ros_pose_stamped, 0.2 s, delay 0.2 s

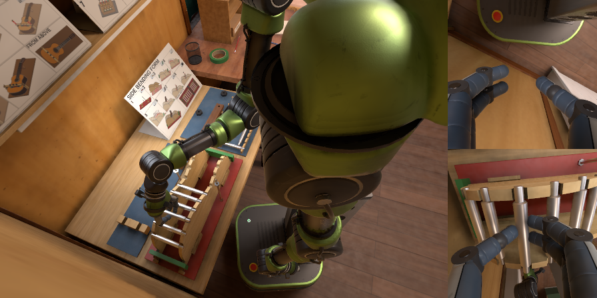R 425 70 1012, -3 -5 -100, -40 -92 6, 10, tips 0 -13 144, 12 14 146, -12 13 146. L 35 220 661, 0 0 -100, -100 0 0, 34, tips 0 26 146, 12 -25 147, -12 -25 147. Base. Camera 167 391 1846, 6 -56 -83, -99 4 -10
right_pose: {position: {x: 0.4252, y: 0.0698, z: 1.0121}, orientation: {x: 0.979, y: -0.203, z: -0.011, w: 0.030}}
right_gripper: {position: 0.0096}
right_thumb: {thumb_x: 0.0000, thumb_y: -0.0133, thumb_z: 0.1442}
right_index: {index_x: 0.0115, index_y: 0.0136, index_z: 0.1460}
right_middle: {middle_x: -0.0115, middle_y: 0.0133, middle_z: 0.1464}
left_pose: {position: {x: 0.0345, y: 0.2205, z: 0.6606}, orientation: {x: 0.707, y: -0.707, z: -0.002, w: 0.000}}
left_gripper: {position: 0.0336}
left_thumb: {thumb_x: 0.0000, thumb_y: 0.0257, thumb_z: 0.1456}
left_index: {index_x: 0.0115, index_y: -0.0250, index_z: 0.1466}
left_middle: {middle_x: -0.0115, middle_y: -0.0250, middle_z: 0.1466}
base: {forward: 0.0000, left: 0.0000, turn_left: 0.000}

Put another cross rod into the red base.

right_pose: {position: {x: 0.4253, y: 0.0696, z: 1.0016}, orientation: {x: 0.979, y: -0.203, z: -0.011, w: 0.030}}
right_gripper: {position: 0.0128}
right_thumb: {thumb_x: 0.0000, thumb_y: -0.0158, thumb_z: 0.1444}
right_index: {index_x: 0.0115, index_y: 0.0158, index_z: 0.1460}
right_middle: {middle_x: -0.0115, middle_y: 0.0155, middle_z: 0.1465}
left_pose: {position: {x: 0.0344, y: 0.2204, z: 0.6606}, orientation: {x: 0.707, y: -0.707, z: -0.002, w: 0.000}}
left_gripper: {position: 0.0341}
left_thumb: {thumb_x: 0.0000, thumb_y: 0.0262, thumb_z: 0.1458}
left_index: {index_x: 0.0115, index_y: -0.0253, index_z: 0.1467}
left_middle: {middle_x: -0.0115, middle_y: -0.0253, middle_z: 0.1467}
